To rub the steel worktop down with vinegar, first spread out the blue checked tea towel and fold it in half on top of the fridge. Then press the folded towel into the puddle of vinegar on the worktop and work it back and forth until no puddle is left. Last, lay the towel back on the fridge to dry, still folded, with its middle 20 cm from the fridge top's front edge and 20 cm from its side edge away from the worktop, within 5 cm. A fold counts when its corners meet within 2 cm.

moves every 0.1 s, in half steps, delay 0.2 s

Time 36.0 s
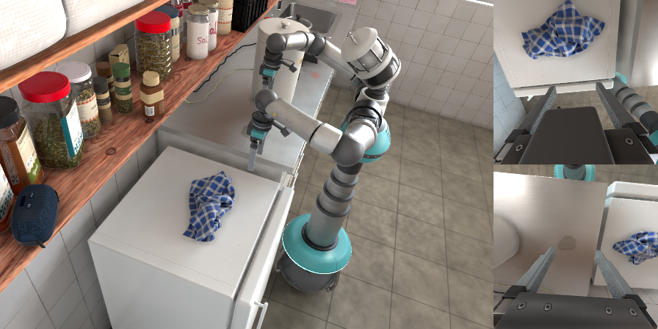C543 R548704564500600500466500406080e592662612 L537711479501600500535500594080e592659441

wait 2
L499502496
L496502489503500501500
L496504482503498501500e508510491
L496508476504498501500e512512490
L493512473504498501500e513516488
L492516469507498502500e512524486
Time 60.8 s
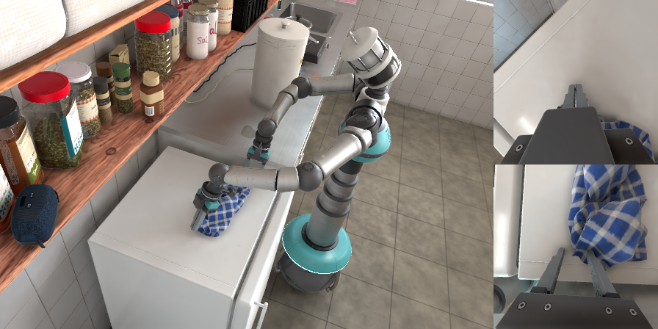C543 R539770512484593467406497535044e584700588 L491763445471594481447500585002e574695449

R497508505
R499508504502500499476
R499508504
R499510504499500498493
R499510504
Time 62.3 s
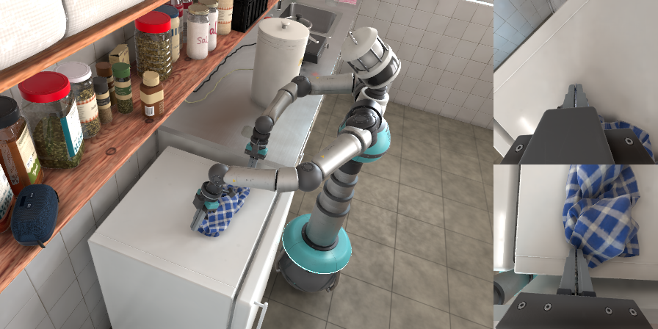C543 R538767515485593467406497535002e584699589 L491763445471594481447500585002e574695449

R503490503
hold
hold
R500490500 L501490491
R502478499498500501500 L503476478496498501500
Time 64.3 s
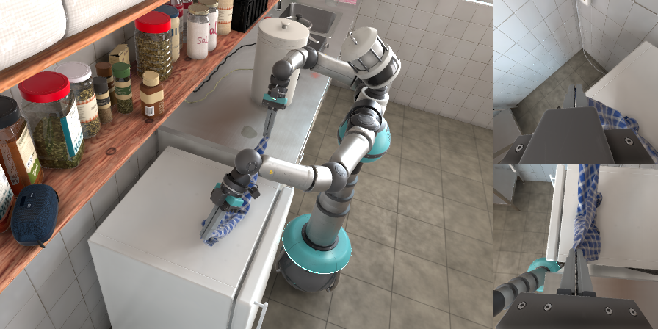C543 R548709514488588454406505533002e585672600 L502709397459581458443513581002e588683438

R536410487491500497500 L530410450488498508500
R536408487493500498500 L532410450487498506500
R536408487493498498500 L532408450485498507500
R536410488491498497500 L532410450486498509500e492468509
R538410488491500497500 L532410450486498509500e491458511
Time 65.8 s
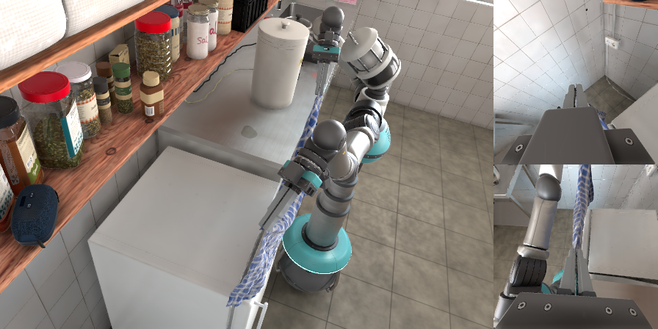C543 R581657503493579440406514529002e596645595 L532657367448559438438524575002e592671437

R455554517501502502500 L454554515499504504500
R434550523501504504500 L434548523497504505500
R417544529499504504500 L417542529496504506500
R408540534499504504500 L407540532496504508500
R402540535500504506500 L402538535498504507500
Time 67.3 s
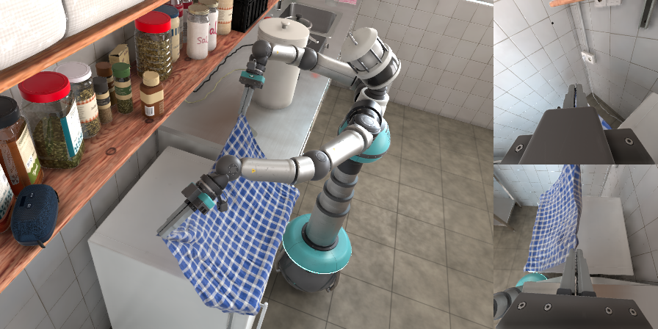C543 R522698524479577440407504537002e585673599 L473698388435544438441521578002e576680447

hold
hold
hold
hold
hold
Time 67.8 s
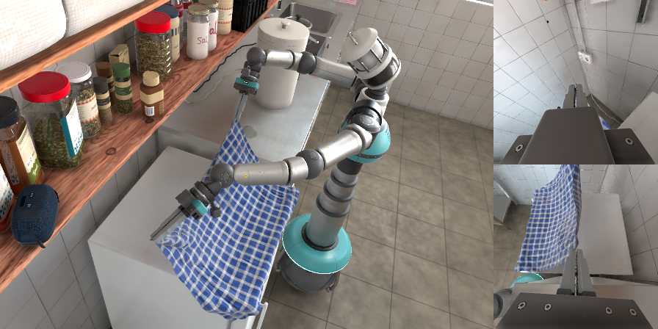C543 R518704525478577440407503538002e584677598 L470704389434543439441521578002e572683450

hold
hold
hold
hold
hold
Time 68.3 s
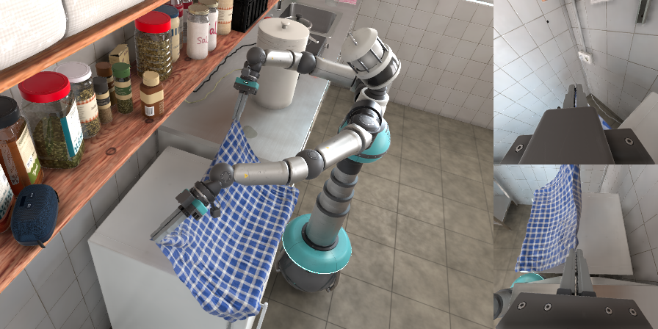C543 R518704525478577440407503538002e584677598 L470704389434543439441521578002e572683450

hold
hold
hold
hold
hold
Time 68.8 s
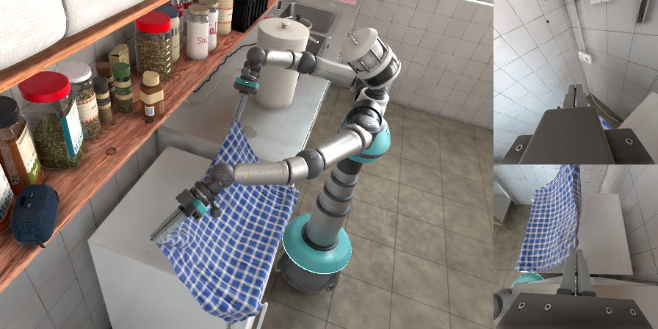C543 R518704525478577440407503538002e584677598 L470704389434543439441521578002e572683450

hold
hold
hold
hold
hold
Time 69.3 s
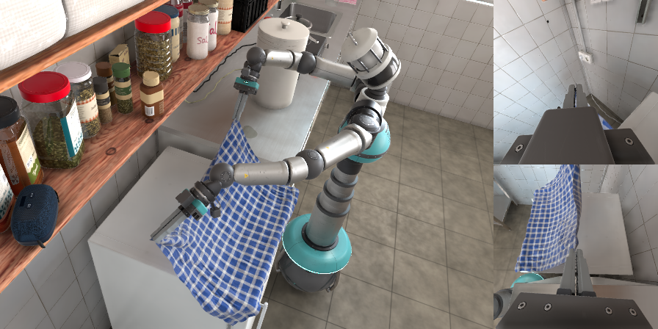C543 R518704525478577440407503538002e584677598 L470704389434543439441521578002e572683450

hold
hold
R492512502501502504500 L497512505
R483526505502504506500 L497526511502502499500
R470548510501506508500 L496548520504504501500
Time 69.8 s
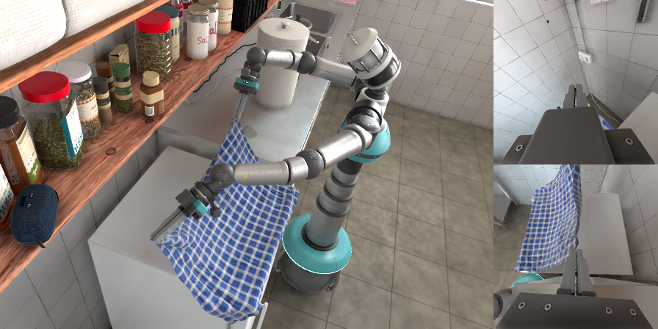C543 R518704525477577440408502538002e584677598 L470704389434543439441521578002e572683450

R457568512502508512500 L493568530506504500500
R448584515503508516500 L491584537508504499500
R444590516504510520500 L489592539509506501500
R444594516502510520500 L490594541509506501500
R448594515502510518500 L491596543509506501500
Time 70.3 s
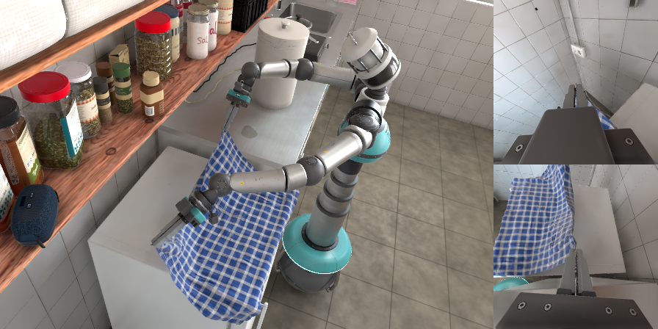C543 R507721528466575444410492544002e584685599 L468721396432546443444517581002e574688449

R450594514504512518500 L488598548509506501500
R453594511504512518500 L487598550509506501512
R459590509502510518500 L490590547508506499500
R463580508503510516500 L496580545508504499527
R472558505502508512500 L506556538508502498500e500512506
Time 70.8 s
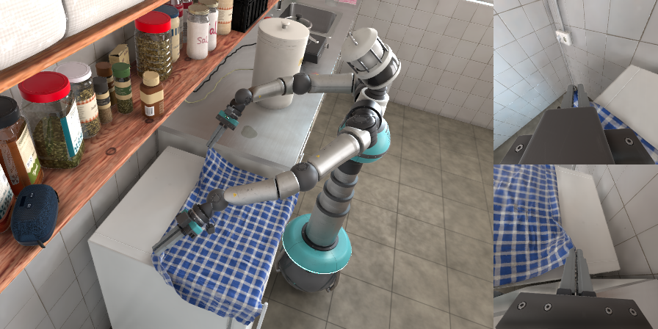C543 R495744531450570449417478551002e584699594 L465745407428549450448510585007e572698452

R484534501501504508500 L517530532507502496516e510496484
R494506500 L530500528508500491500e524478465
R500484494499500503500 L542482533509498489500e536466455
R503460489499500504500 L552466544510496486500
R504446486499500504500 L558460557512496484505
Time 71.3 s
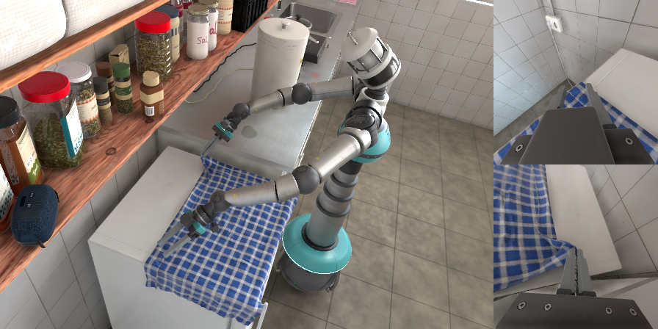C543 R489756532441565452422469555002e586706587 L469756418430556455449505586039e573700451

R505434484497498503500 L562454568513494481500
R507428481497496503500 L564452574512494479503
R507424481497498503500 L565450578514494479500
R507424481497498503500 L567452579515494481500
R507424481497498505500 L567456579515494481500
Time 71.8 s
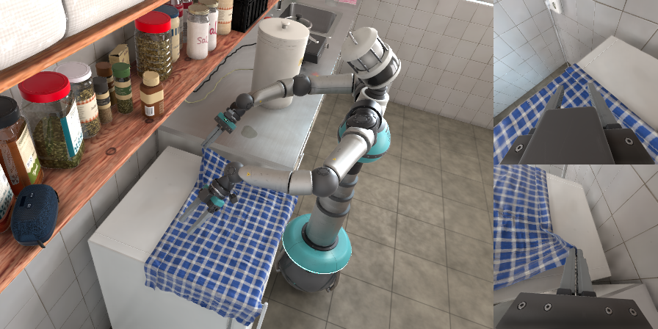C543 R490740528439562450422468554002e584700592 L486745435442571459446505584047e584690441

R507426481497498505500 L569460577514496479500
R506430479497498503500 L572470576514496479500
R505434477497498503500 L576482574513494481500
R507438477497500505500 L581496575513496483500
R506440479497500505500 L584504574513496483500
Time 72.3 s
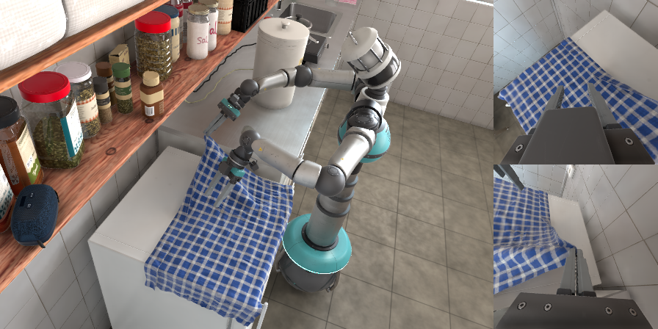C543 R492720523438559448423467554002e583690594 L506735456458584466443504582047e587687438

R505440477 L586508573513496481500
R505440477497500503500 L586508571513496481500
R505440477497500505500 L586510573515496481500
R506440479497500505500 L584510574515496482500
R507444481 L579516576513498483500
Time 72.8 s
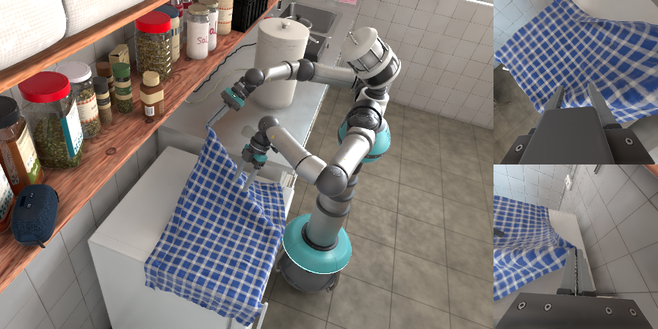C543 R494704516436555446424465554002e583682592 L529736475473593475441504580047e588686438

R505450482499500503500 L570524581513498483500
R505456484499500504500e503486491 L556538583514496485500e467504521
R504462486e506478492 L544550585515496487500
R505468488499500503500 L536554585515498489500
R503472491 L531556585515498489500
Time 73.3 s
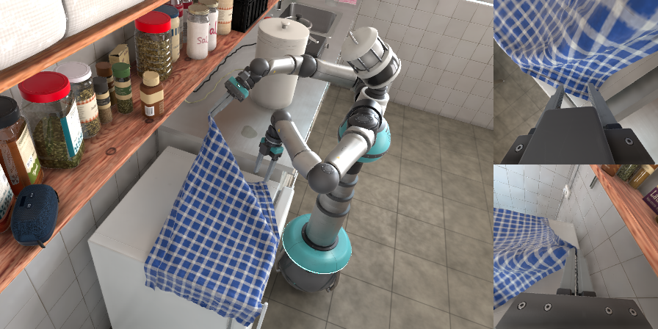C543 R496690511435553445425463555002e583675588 L548743495487598486439503579047e583687441

R503476491 L523550572513498489500e463516535
R504482494 L518540555510500493500
R503488497 L510520532
L506506511
hold
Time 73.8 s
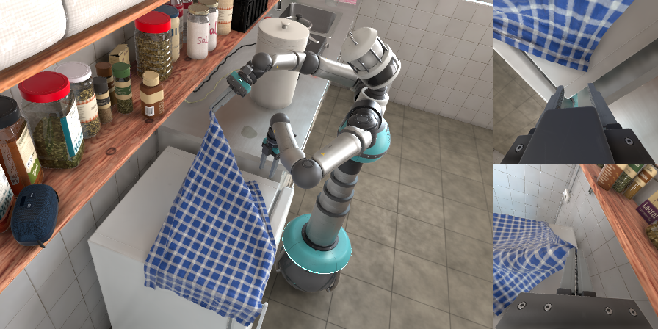C543 R497684509434552445425463555002e584671586 L555755514496600496438500578047e573692450

hold
hold
hold
hold
hold
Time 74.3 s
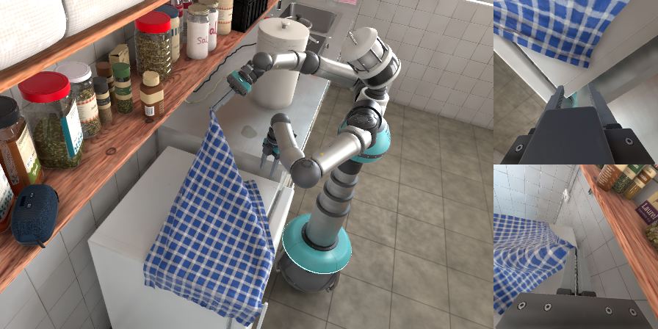C543 R497683509434552445425463555002e584670586 L555755515495600497438500579047e572693450

hold
hold
hold
hold
hold
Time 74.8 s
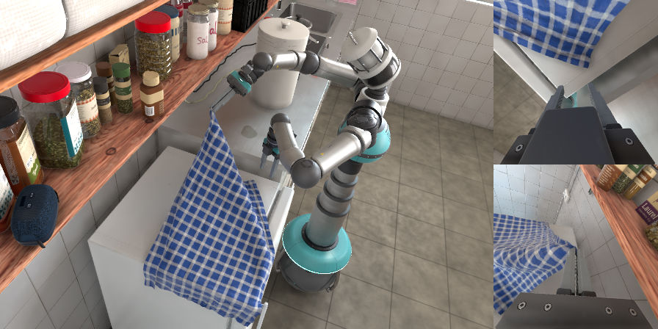C543 R497684509435552445425463555002e584670586 L555755514495600497438500579047e573693450

hold
hold
hold
hold
L494506500501494497500
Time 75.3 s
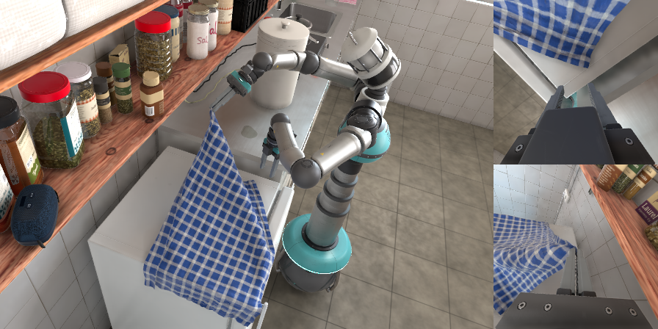C543 R497684509434552445425463555002e584670586 L555755514495600497438500579047e573693450

L487510498503488497500
L478518497505480496500
L469522495505472496500
L465526495506470494500
L465526496506470494500
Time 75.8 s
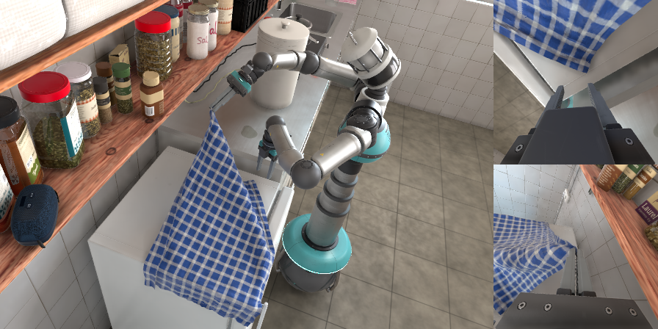C543 R497684509434552445425463555002e584670586 L552758514498600499429499571047e573693450

L469530495505472496500
L474532498506476498500
L483534499504484499500
L491534499
L497526499500498500500
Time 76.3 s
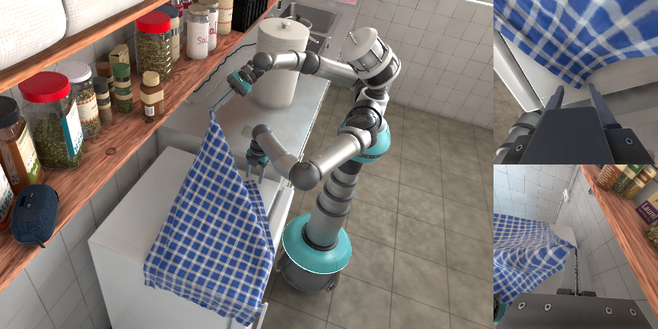C543 R497684509434552445425463555002e584670586 L543766513502600504414500551047e573696451

L500516500
hold
L500504500
hold
hold
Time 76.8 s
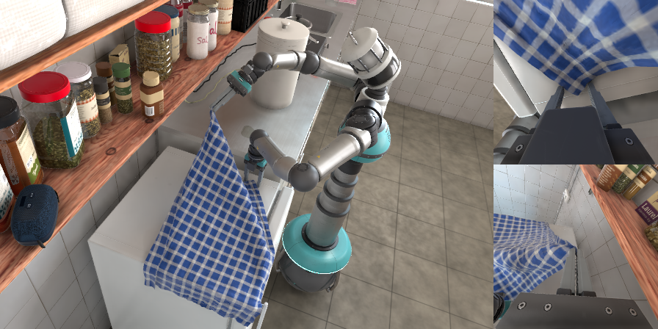C543 R497683509434552445425463555002e584670586 L543771513502600504413500549047e572698452

L502504499500500500485
L502504499500500500472
L502504499
L502504499501502502490
L504504499501502502490
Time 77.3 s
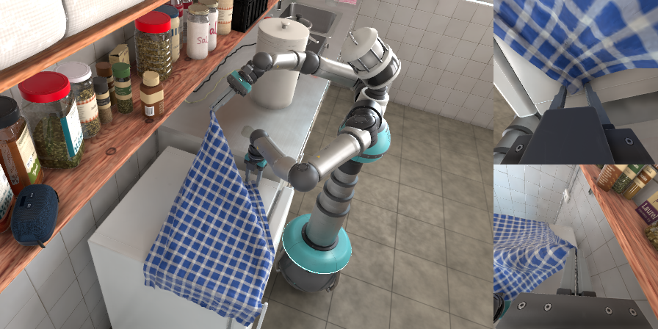C543 R497684509434552445425463555002e584670586 L543771513503600504413500549031e572698452

L503504497502500499490
L503504497501500497490
L501504497500500500492
L504504499500500500493
L506504498500500500493
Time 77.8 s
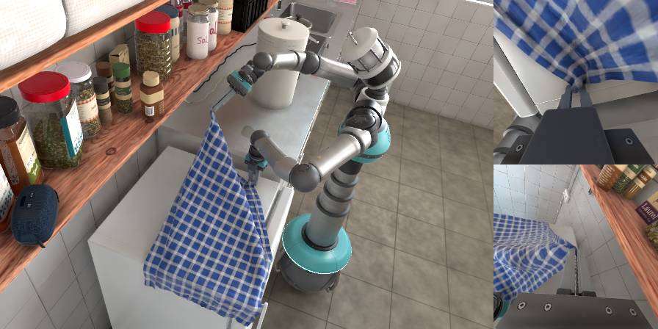C543 R497684509434552445425463555002e584670586 L543771513503600505413500549014e573698451

hold
L503500497500500500495
L510492493
L515482489
L520470485
